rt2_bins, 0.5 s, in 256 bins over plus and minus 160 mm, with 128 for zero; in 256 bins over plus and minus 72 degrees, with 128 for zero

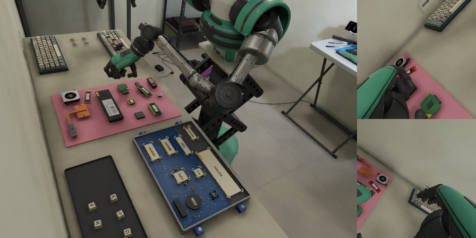R 490 -86 290, 0 0 -100, 100 0 0, 96, tips 15 -12 123, 21 106 124, 4 106 125, -13 107 122, -28 104 102. L 520 39 59, 0 -3 -100, -98 21 0, 27, tips 16 -17 106, 16 -76 107, 6 -43 74, -10 -41 66, -21 -39 59. Base. Camera 749 826 620, -41 -61 -67, -89 44 14

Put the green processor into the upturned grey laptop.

0 128 128 128 128 128 128 0 128 128 128 128 128 128 128 128 128 128 128 128 128 128 128 128 128 119 130 128 150 182 128 128 128 128 128 128 128 128 128 128 128 128 128 128 128 128 128 128
